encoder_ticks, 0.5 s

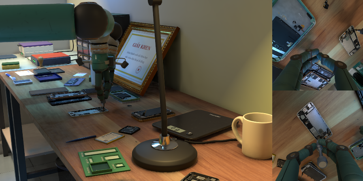R joints 107 53 -78 100 89 -84 16, 510 -97 64, 1 0 -100, 57 82 0, 3, tips 0 -10 145, 12 10 146, -12 12 146. L joints 105 33 -73 58 -79 91 -91, 563 42 38, -28 -12 -95, -70 -65 29, 0, tips 0 6 145, 12 -4 146, -12 -3 146. Torso joints 382. Base. Camera 71 -1256 391, 43 87 -25, 90 -45 -2
3269,2649,1160,3186,3062,1097,2225,3,0,-10,145,12,10,146,-12,12,146,3246,2428,1216,2711,1153,3083,1012,0,0,6,145,12,-4,146,-12,-3,146,382,0,0,2048

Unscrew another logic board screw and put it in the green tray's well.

3264,2652,1162,3181,3063,1097,1549,0,0,11,134,12,-2,141,-12,-7,137,3246,2428,1216,2710,1153,3083,1011,0,0,4,144,12,-2,145,-12,-2,146,382,0,0,2048
